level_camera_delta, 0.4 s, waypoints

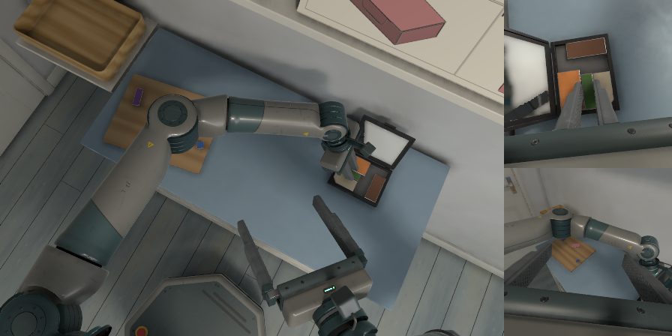R 51 634 87, -37 45 81, 93 17 33, 128. L 275 1012 264, 39 90 -21, -47 0 -88, 20. Base. Camera 1045, 0 97 26, 100 0 0

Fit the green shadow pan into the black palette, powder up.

R500500500 L499500501500500500515 B500500500
